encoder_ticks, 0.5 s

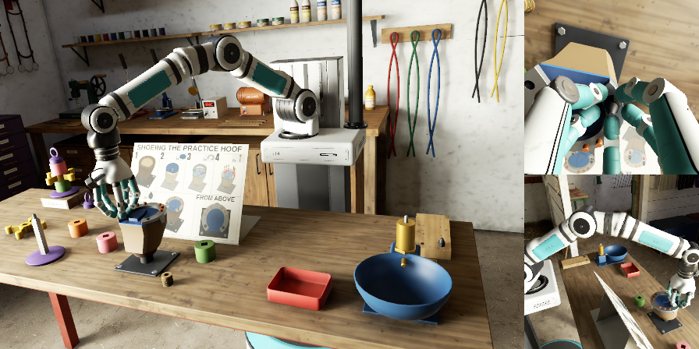R joints 29 48 64 0 68 103, 653 -329 165, -1 0 -100, -66 -75 1, 23, tips 0 -20 147, 19 -6 146, 11 15 146, -12 16 147, -19 -6 147. Torso joints 681. Base. Camera 1463 436 596, -87 -37 -33, -36 93 -9
2378,2596,2775,2045,2826,3216,23,0,-20,147,19,-6,146,11,15,146,-12,16,147,-19,-6,147,681,0,0,2048

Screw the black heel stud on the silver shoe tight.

2377,2598,2772,2043,2828,2534,24,0,-21,146,19,-6,146,11,16,147,-11,16,146,-20,-7,147,681,0,0,2048
